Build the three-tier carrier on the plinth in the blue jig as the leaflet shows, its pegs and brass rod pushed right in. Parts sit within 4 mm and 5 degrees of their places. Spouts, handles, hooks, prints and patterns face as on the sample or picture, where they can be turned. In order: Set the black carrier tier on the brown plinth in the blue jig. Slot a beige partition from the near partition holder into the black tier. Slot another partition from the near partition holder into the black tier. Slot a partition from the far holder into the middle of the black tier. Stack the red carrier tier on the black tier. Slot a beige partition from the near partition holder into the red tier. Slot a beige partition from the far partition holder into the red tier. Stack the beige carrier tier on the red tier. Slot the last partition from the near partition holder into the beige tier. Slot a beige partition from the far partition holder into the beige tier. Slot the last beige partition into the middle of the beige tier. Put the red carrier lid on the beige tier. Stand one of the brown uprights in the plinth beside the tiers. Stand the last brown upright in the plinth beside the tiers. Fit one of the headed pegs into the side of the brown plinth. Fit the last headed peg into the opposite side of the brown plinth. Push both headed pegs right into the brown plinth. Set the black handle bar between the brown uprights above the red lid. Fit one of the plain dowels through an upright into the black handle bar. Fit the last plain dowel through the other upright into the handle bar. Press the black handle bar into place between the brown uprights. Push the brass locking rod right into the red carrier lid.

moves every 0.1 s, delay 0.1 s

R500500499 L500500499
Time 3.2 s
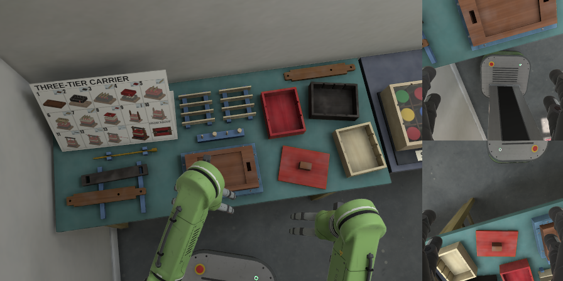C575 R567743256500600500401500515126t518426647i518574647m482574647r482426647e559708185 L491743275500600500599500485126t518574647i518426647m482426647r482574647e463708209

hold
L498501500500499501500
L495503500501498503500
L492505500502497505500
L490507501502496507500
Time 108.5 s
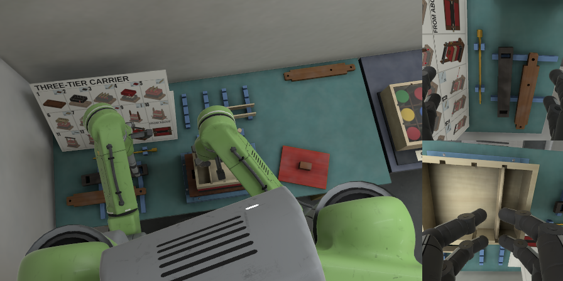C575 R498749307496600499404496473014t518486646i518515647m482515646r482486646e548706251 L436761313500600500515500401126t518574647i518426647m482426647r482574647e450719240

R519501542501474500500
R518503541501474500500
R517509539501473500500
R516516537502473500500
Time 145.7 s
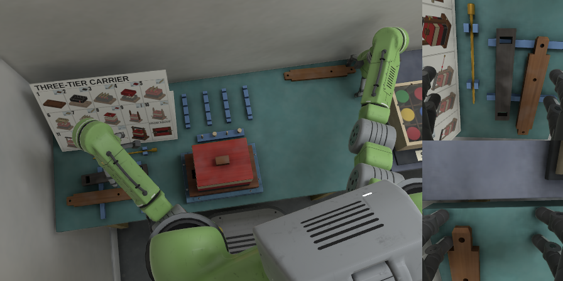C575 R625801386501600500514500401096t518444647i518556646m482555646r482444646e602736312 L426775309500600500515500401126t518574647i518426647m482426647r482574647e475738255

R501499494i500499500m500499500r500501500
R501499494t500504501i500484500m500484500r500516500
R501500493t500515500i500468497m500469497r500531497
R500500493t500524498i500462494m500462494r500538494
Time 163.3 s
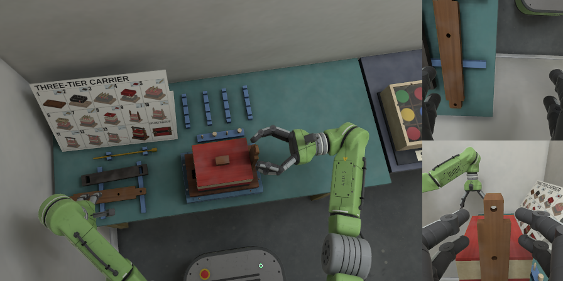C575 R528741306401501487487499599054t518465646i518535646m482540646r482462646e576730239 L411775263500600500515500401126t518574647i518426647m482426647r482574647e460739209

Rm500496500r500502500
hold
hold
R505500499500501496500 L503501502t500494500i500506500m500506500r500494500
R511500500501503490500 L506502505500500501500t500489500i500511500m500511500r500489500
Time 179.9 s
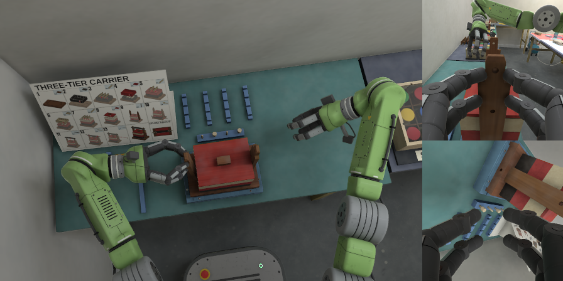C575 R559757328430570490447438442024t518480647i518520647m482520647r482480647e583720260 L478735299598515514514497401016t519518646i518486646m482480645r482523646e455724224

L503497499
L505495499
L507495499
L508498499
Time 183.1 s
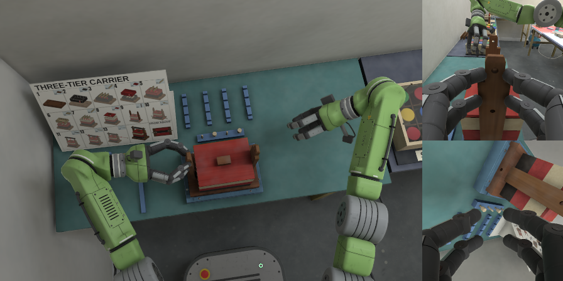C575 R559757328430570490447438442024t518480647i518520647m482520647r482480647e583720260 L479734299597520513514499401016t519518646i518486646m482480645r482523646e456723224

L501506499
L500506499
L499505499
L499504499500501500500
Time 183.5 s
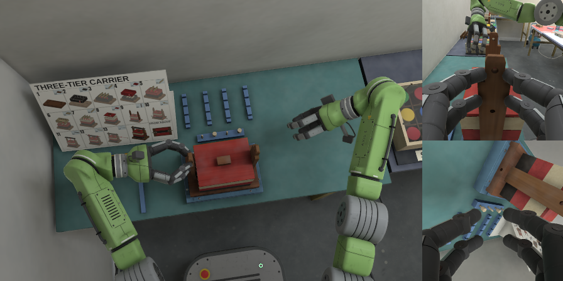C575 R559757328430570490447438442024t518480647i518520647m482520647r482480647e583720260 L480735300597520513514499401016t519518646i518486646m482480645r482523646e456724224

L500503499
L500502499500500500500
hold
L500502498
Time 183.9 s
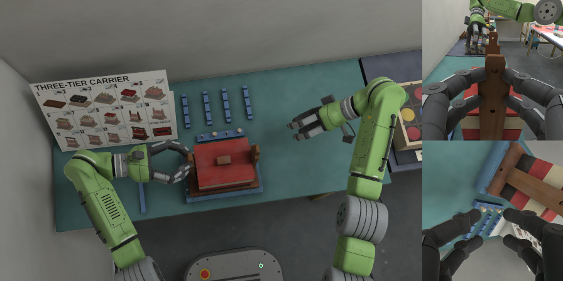C575 R559757328430570490447438442024t518480647i518520647m482520647r482480647e583720260 L479736300597520513513499401016t519518646i518486646m482480645r482523646e456725224

L500505498
L500509499
L500512499
L500513499
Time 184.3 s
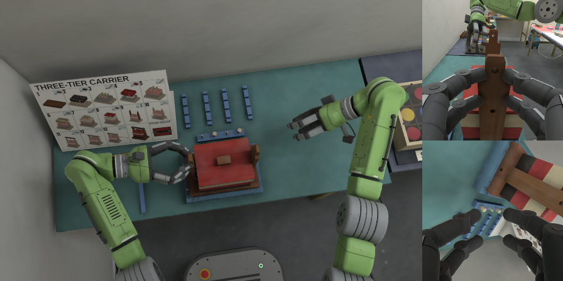C575 R559757328430570490447438442024t518480647i518520647m482520647r482480647e583720260 L479738300597520513513499401016t519518646i518486646m482480645r482523646e456725224

L500512499
L500510499
L500510498
hold
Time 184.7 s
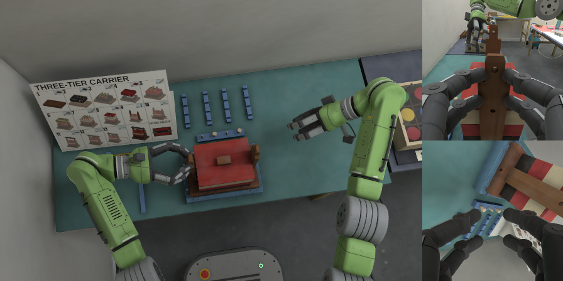C575 R559757328430570490447439442024t518480647i518520647m482520647r482480647e583720260 L479740299597519513513500401016t519518646i518486646m482480645r482523645e456726224

hold
L500506499
L500504498
L500501498
L499499498t500483492i500526487m500521491r500477491
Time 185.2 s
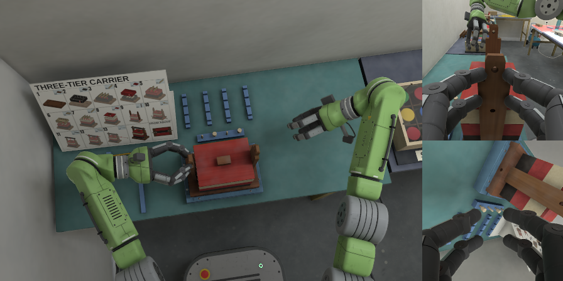C575 R559757328430570490447438442024t518480647i518520647m482520647r482480647e583720260 L479740300597520513513499401016t519518646i518486646m482480645r482523646e456726224

Lt500494498i500509497m500507498r500492498
L500499498500500499500t500501500i500499500m500499500r500501500
Lt500501500i500499500m500498500
Lt500501500i500499500m500497500r500503500
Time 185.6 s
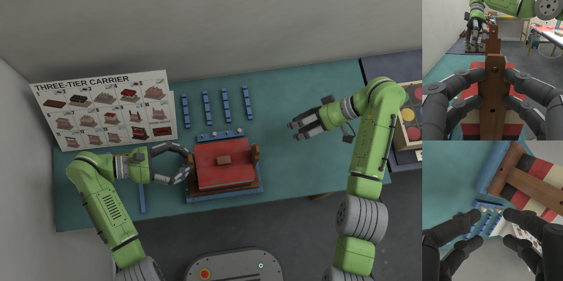C575 R559757328430570490447438442024t518480647i518520647m482520647r482480647e583720260 L479740299597519513513499401019t519520646i518484647m482479645r482523646e456726224

Lt500502500i500499500m500497500r500504500
Lt500506500i500493500m500494501r500507501
Lt499510500i500484499m500491501r500509501
Li500487499r500506500
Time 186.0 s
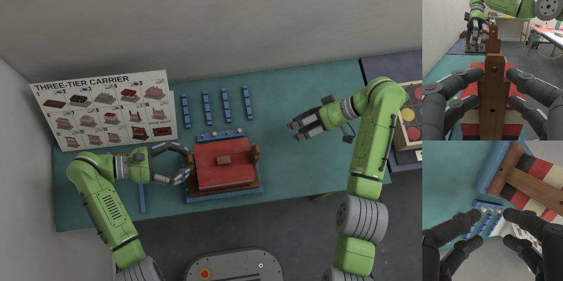C575 R559757328430570490447438442024t518480647i518520647m482520647r482480647e583720260 L479740299597519513513499401028t519524646i518480647m482475645r482528646e456726224

Li500492500m500497501r500502500
Lr500498500
Lm500500501
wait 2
R495501500503497500500 L494498498500498502500
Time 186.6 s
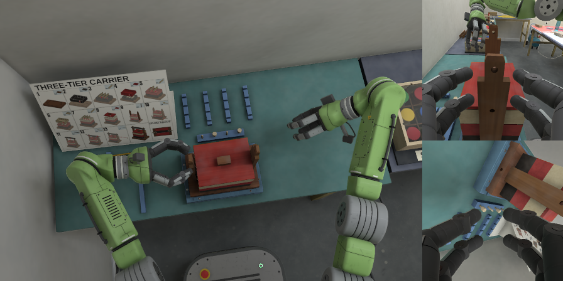C575 R559757328430570490447438442024t518480647i518520647m482520647r482480647e583720260 L479740299597519513513499401045t518531646i518469647m482469647r482531646e456726224

R488505501507493501500 L486498497501496505500
R478510504512487503500 L478499497506497510500
R469514506517482505500 L473500499513500513500t500498500i500503500m500504500r500498500
R463517509521478506500 L471502503522508515500t500492500i500509500m500506500r500492500
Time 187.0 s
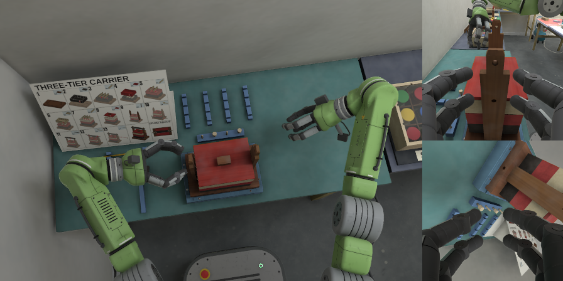C575 R554760329429570489455444431024t518480647i518520647m482520647r482480647e581723261 L474740299595526517517504402045t518531646i518469647m482469647r482530646e455725223

R459519510523476506500 L472505506530515516500t500490500i500505500m500506500r500490500
R458520510524475506500e491511507 L475505508533518517500t500496500i500505500m500506500r500496500e485488520
R459520509524475506500e491503504 L477505507534519517500t500499500i500502500m500502500r500499500e487483516
R462518508522476506500e491499505 L479505506534519517500t500495498i500510497m500510497r500492498e490484513
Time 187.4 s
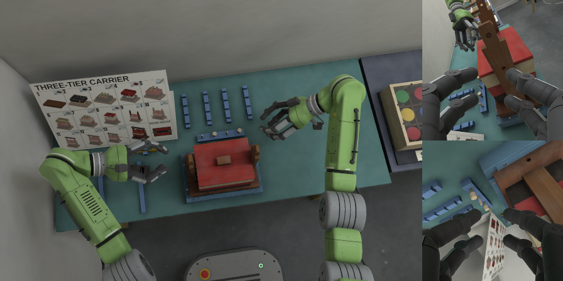C575 R537768333428568486489468406024t518480647i518520647m482520647r482480647e575731265 L462742302590541514494544411031t518522646i518475647m482476647r482522646e449722229

R466516507520479505500 L480505506535519517500t500498500i500502500m500503500r500498500
R475511506515485503500e492500508 L482506507535519517500t500496499i500506498m500507498r500494498e494502508
R485506504510491502500 L485508508534519516500t500491497i500514495m500514495r500487495
R493503501 L488509510533521515500t500501501i500499501m500498501r500502501e496504507
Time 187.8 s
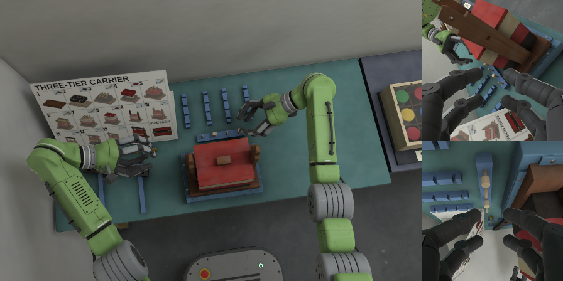C575 R522775337428567482520496402024t518480647i518520647m482520647r482480647e569730270 L452746305582555515458576450023t518520646i518481646m482482646r482519646e446718233

R499500500501499500500 L491511511533523514500e496499510
Re500497503 L494513513531527511500m500491503e494500516
Re500497502 L497516514529530510500e493502522
Re500496502 L500516517528531509500e494501523
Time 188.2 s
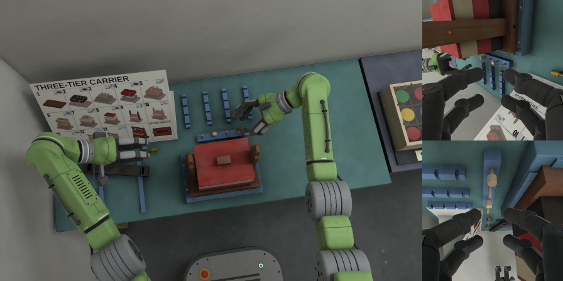C575 R520776337428567482524500403024t518480647i518520647m482520647r482480647e568730271 L448751310576563515436576507023t518520646i518481646m482481646r482519646e443719237

L503517517528531509500
L505517517528530509500
L507518517528530510500
Re500498502 L507517516526529509500e503508517
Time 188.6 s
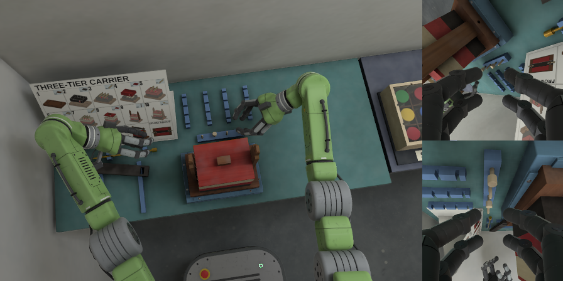C575 R520776338428567482524500403024t518480647i518520647m482520647r482480647e568729271 L448759318573568507444554563024t518520647i518480647m482480647r482520646e442722247

L506515514523525508500
L504510510518518506500
L503506505512512504500
L501502501
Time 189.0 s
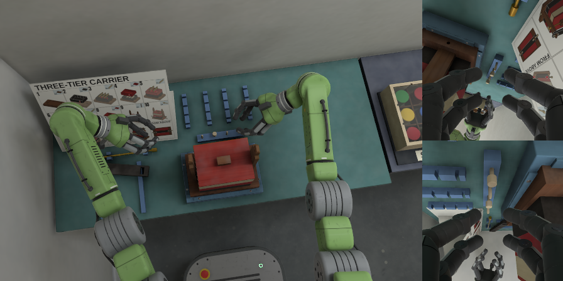C575 R520776338428567482524500403024t518480647i518520647m482520647r482480647e568729271 L450766325568574504470522593024t518520647i518480647m482480647r482520646e443726253

hold
L501499499
L501499499500500500500
hold
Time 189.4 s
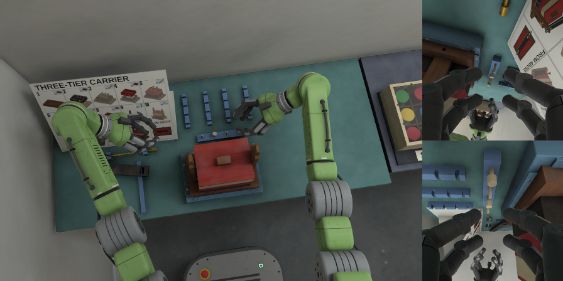C575 R520776337428567482524500403024t518480647i518520647m482520647r482480647e568729271 L450767325567574505474518595024t518520647i518480647m482480647r482520646e443726253

R500500498
R499506498501500501500
R498514498 L501499498
R496523497
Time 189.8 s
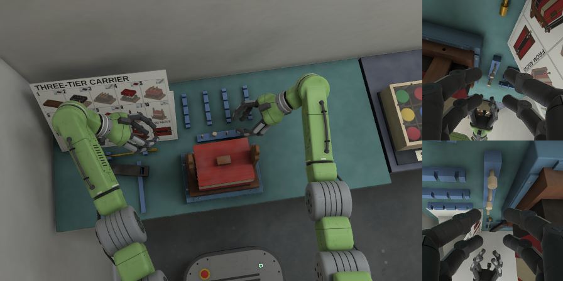C575 R520778337428567482524500403024t518480647i518520647m482520647r482480647e568730271 L450767325567574504474518595024t518520647i518480647m482480647r482520646e443726253

R494529497
R495524497
R497513498
R499504498
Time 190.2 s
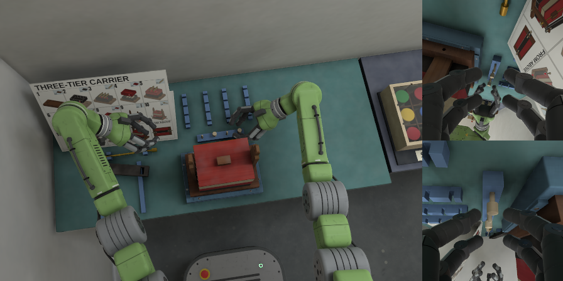C575 R518788337428567482524500403024t518480647i518520647m482520647r482480647e567733271 L450767325567574504474518595024t518520647i518480647m482480647r482520646e443726253

hold
hold
hold
Rt500503500i500497500m500497500r500503500
R501500499t500505500i500495500m500494500r500505500
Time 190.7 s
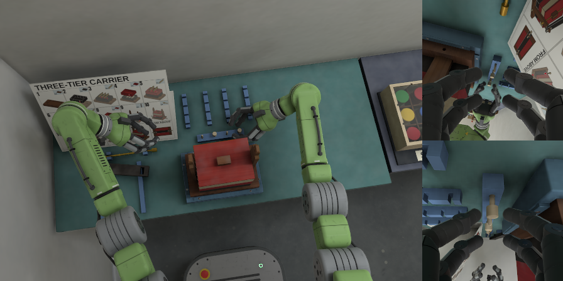C575 R518789337428567482524501403024t518480647i518520647m482520647r482480647e567733271 L450767325567574504474518595024t518520647i518480647m482480647r482520646e443726253

Rt500505500r500505500
Rt500505500i500495500m500494500r500505500
R501499498t500505500i500495500m500494500r500505500
Rt500505500i500495500m500494500r500505500
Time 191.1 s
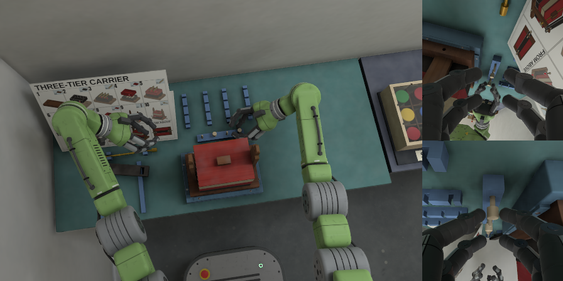C575 R518789337428567482524500403014t518485647i518515647m482515647r482485647e567733271 L450767325567574504474518595024t518520647i518480647m482480647r482520646e443726253

Rt500501500i500499500m500494500r500506500
Rm500494500r500506500
Ri500500499m500495499r500506499
Rt500506498i500492497m500494497r500506497
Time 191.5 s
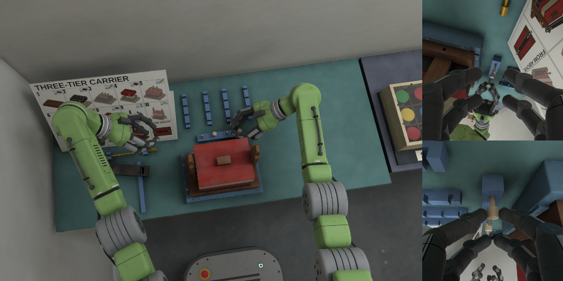C575 R518789337428567482524501403012t518487647i518514647m482508647r482491647e567734271 L450767325567574504474518595024t518520647i518480647m482480647r482520646e443726253

Rt500515493i500479491m500482490r500517490
Rt500523488i500469483m500472482r500527482
Rt500524487i500466481m500470480r500530481
hold
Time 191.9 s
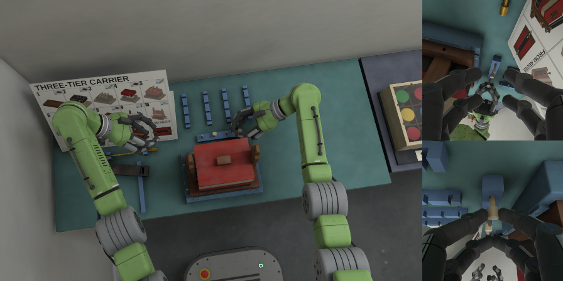C575 R518789337428567482524500403008t518489646i518513646m482505646r482495645e567734271 L450767325567574504474518595024t518520647i518480647m482480647r482520646e443726253

hold
R500494498i500467481 L507500500
R501489498 L515501502
R501480499 L528503506501500501500
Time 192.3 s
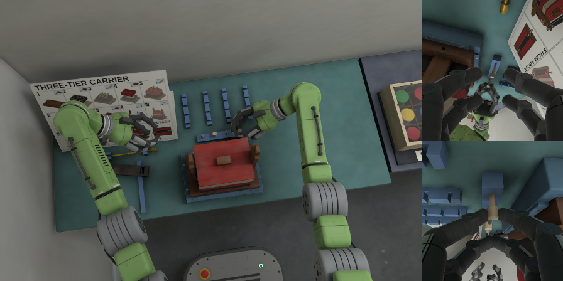C575 R518788336428567482524500403007t518490646i518512646m482505645r482495645e567734271 L452767326567574504474518595024t518520647i518480647m482480647r482520646e444727253

R502473499499501499500 L539504509501500502500
R509473499495507497500 L548506510500500502500
R517478498490514495500 L551507510501501501500
R526488497484522492500 L552509509505506498500
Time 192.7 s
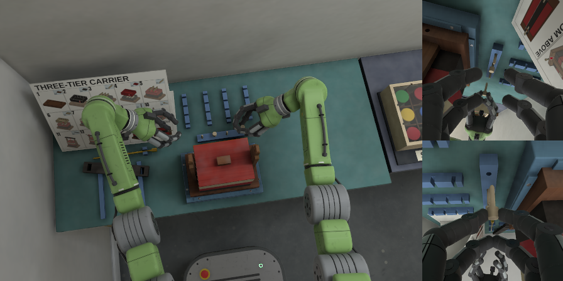C575 R520778337429568485516495401007t518490646i518512646m482505645r482495645e567731269 L469770330565576504474517595024t518520647i518480647m482480647r482521646e452731254

R532497496479528490500 L551509507509510495500
R530502494475530491500 L548509505511512493500
R526503491472530494500 L542509504511512492500
R523503488471530496500 L530507502508509494500
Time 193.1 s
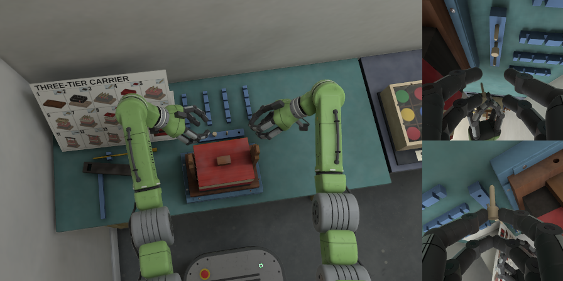C575 R533777335433573490474464410007t518490646i518512646m482505645r482495645e572730264 L491774333571571503489506599024t518520647i518480647m482480647r482521646e460735255

R523503486470530497500 L519503501505505496500
R521502484470529498500 L508501500
R520502483470530498500 L502499499
R519502483470530498500e508499490 L500499498501500500500
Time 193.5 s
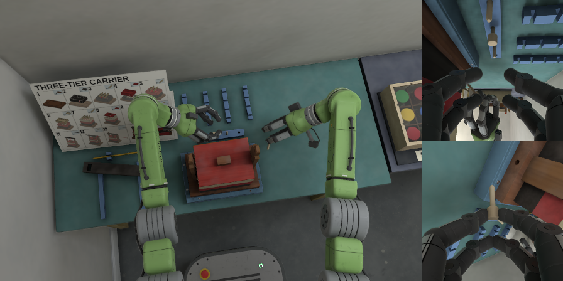C575 R542778329431571489441435453007t518490646i518512646m482505645r482495645e576727260 L498776334574567502496500600024t518520647i518480647m482480647r482521646e463736256

R518503483470530498500e507505489
R515505483470529498500e506506489
R512507483470529497500e504506488
R508508483469529497500e503502489 Le500499502
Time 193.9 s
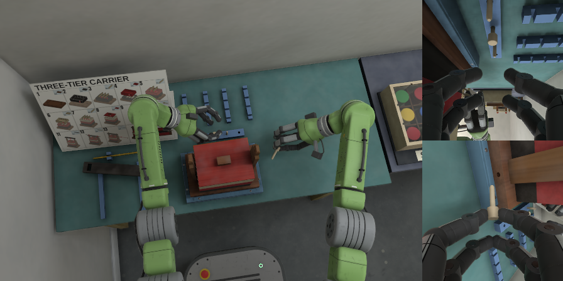C575 R550780322428569490431429514007t518490646i518512646m482505645r482495645e579728254 L498776334574567503496500600024t518520647i518480647m482480647r482521646e463736256

R505508483468528498500e502504491
R502510482467528498500
R500512482468528497500e499505489
R499512482468528497500e499506488
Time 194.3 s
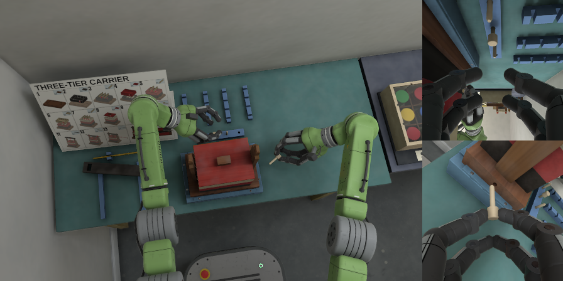C575 R552784315426566489447453571007t518490646i518512646m482505645r482495645e580730249 L498776334574567503496500600024t518520647i518480647m482480647r482521646e463737256

R497512483469527496500e497507487
R494510487476524489500e492506484
R491509490484519482500e487502482 Le500500502
R491504494491512483500
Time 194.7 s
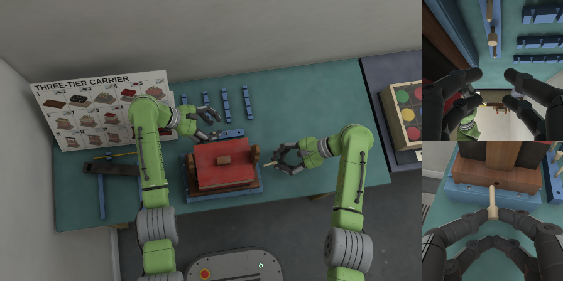C575 R550790309430571490477491597007t518490646i518512646m482505645r482495645e578732242 L498776334574567503496500600024t518520647i518480647m482480647r482521646e463737256

R494502497496506487500
R497501499498503493500
hold
hold
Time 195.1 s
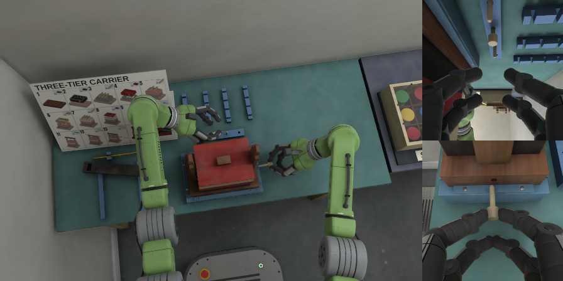C575 R548791308442581491486500599007t518490646i518512646m482505645r482495645e574732238 L498776334574567503496500600024t518520647i518480647m482480647r482521646e463737256

R500499499
L500500499
L501506498
L502514498
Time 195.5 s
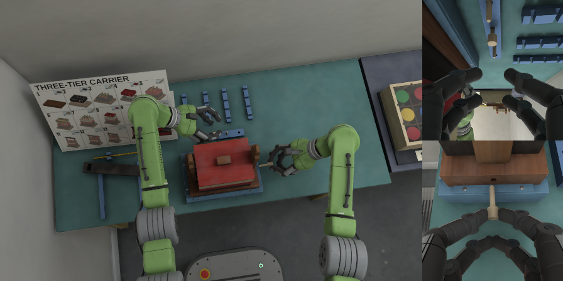C575 R548791308441581491486500599007t518490646i518512646m482505645r482495645e574732238 L498776334574567503496500600024t518520647i518480647m482480647r482521646e463737256

L505523498
L506529499
L505524499
L503513499
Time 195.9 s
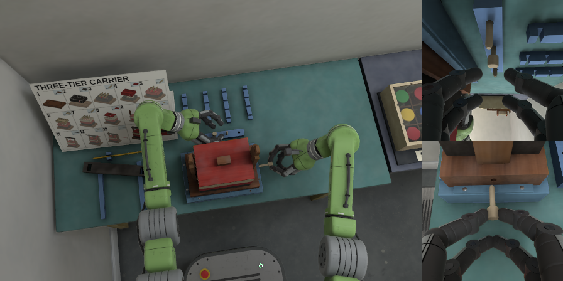C575 R548791308441580491485500599007t518490646i518512646m482505645r482495645e574732238 L500787334574567502497500600024t518520647i518480647m482480647r482521646e464739256

L501505498
hold
hold
L500499499
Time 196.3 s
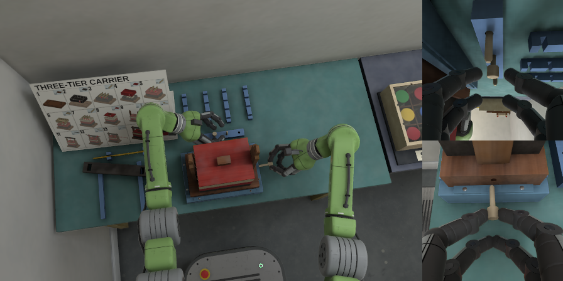C575 R548791308441580491485500599007t518490646i518512646m482505645r482495645e574732238 L501789334574567503496500600024t518520647i518480647m482480647r482521646e464739256

Lt500497500i500503500m500503500r500498500
Lt500495500i500505500m500505500r500495500
L500499499t500495500i500505500m500505500
Lt500495500i500505500m500505500r500495500
Lt500495500i500505500m500505500r500495500
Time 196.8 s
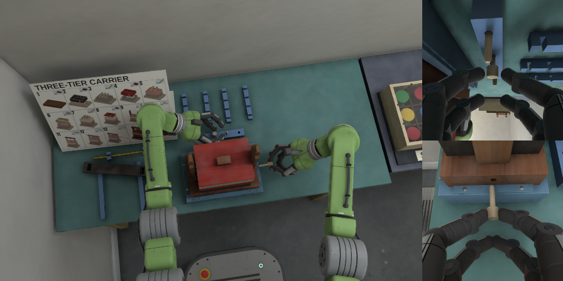C575 R548791308441580491485500599007t518490646i518512646m482505645r482495645e574732238 L501789334574567503496500600016t518516647i518484647m482484647r482517646e464739256

Lt500495500i500505500m500505500r500495500
Lt500499500i500501500m500505500r500495500
Lt500500499m500505500r500495500
Lm500505500r500495500
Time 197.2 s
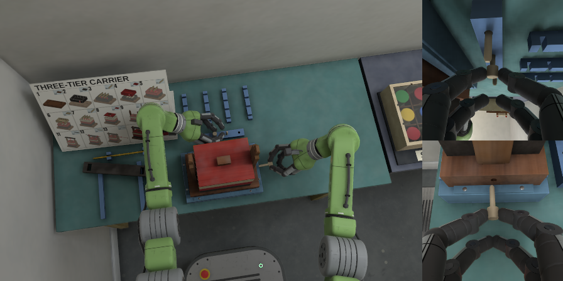C575 R548791308441580491485500599007t518490646i518512646m482505645r482495645e574732238 L501789334574567503496500600011t518513647i518486647m482489647r482511647e464739256

Lm500505500r500495500
R500499499 Lt500499500i500503499m500502500r500499500
Lt500490496i500515493m500513493r500488493
Lt500481491i500527486m500524485r500476485
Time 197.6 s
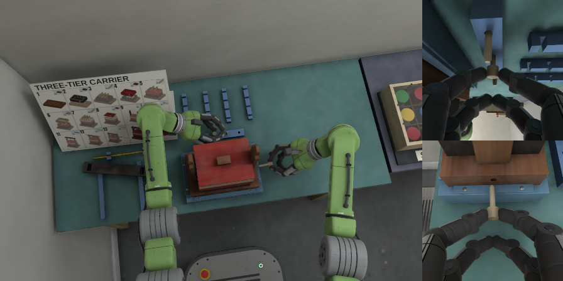C575 R548791308441580491485500599007t518490646i518512646m482505645r482495645e574732238 L501789334574567503496500600012t518514647i518486647m482493647r482507647e464739256

Lt500476487i500533481m500531479r500470480
Lm500529480
hold
Lm500529481
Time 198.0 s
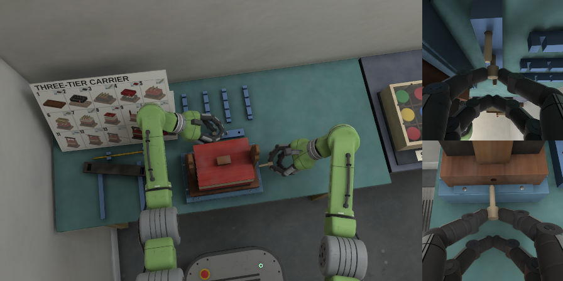C575 R548791308441580491485500599007t518490646i518512646m482505645r482495645e574732238 L501789334574567503496500600007t518511646i518488646m482496645r482505645e464739256

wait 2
L500495499
L500489499
L500480499
L498473498499499500500
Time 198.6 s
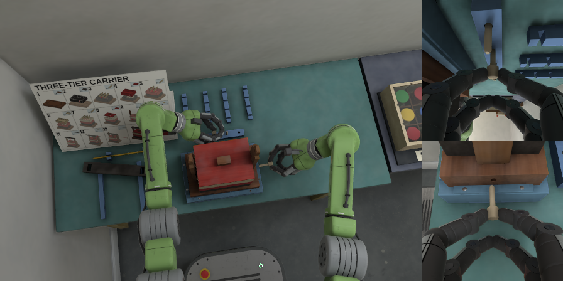C575 R548791308441580491485500599007t518490646i518512646m482505645r482495645e574732238 L501786334574567503496500600007t518511646i518488646m482496645r482505645e464739256

L488472496496496501500
L475477493492491502500
L461487491489486502500
L452497489487483502500
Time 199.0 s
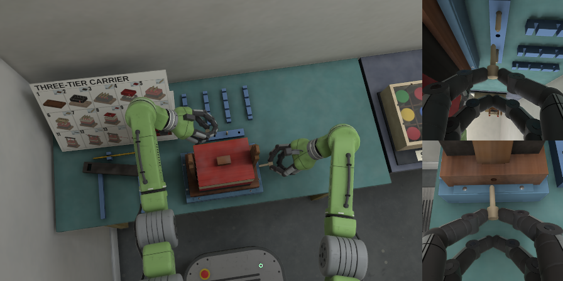C575 R548791308441580491485500599007t518490646i518512646m482505645r482495645e574732238 L493776333572569505486507599007t518511646i518488646m482496645r482505645e462738254

L449502487486482503500
L450503486485481503500
L459503484480478501500
L469502483476475498500
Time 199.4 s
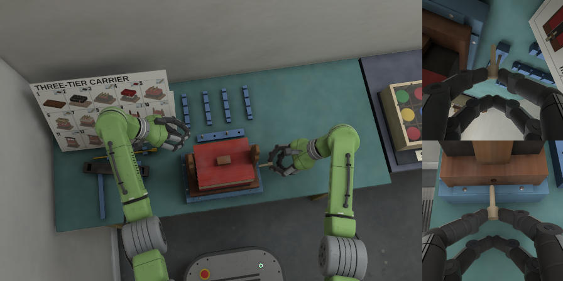C575 R548791308441580491485500599007t518490646i518512646m482505645r482495645e574732238 L472777328568573509459527587007t518511646i518488646m482496645r482505645e455738249

L478502483473473496500
L482502482472471495500
L484502481471470494500
L486502480470470494500
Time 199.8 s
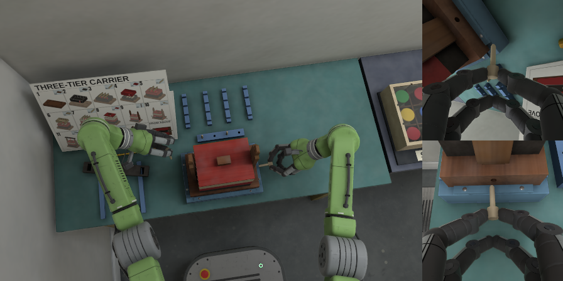C575 R548791308441580491485500599007t518490646i518512646m482505645r482495645e574732238 L462778320569572509433558546007t518511646i518488646m482496645r482505645e451736245

L486503478470470494500
L487503478470470494500
L490504479471470493500
L492506479470470494500
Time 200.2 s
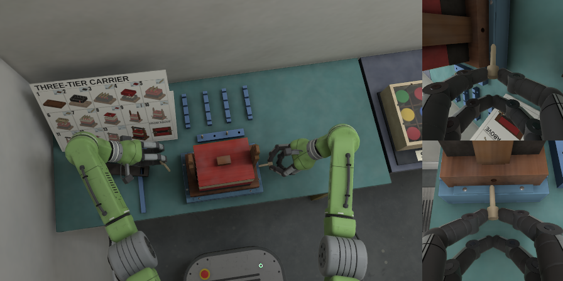C575 R548791308441580491485500599007t518490646i518512646m482505645r482495645e574732238 L456779311571570509432572485007t518511646i518488646m482496645r482505645e449734239

L496508480469470494500
L499508483469471494500
L502510483469472493500
L504511484469472493500
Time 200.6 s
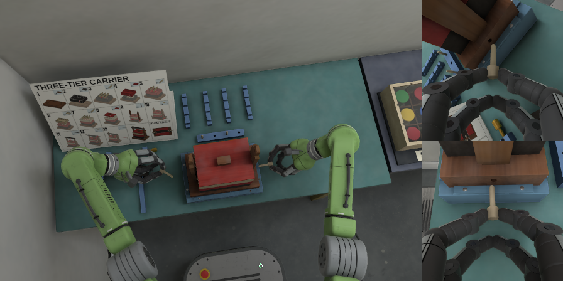C575 R548791308441580491485500599007t518490646i518512646m482505645r482495645e574732238 L455783304573567510458556429007t518511646i518488646m482496645r482505645e449732233

L506512484468472494500
L507512484469473495500
L509511488474475503500
L510509493479480511500
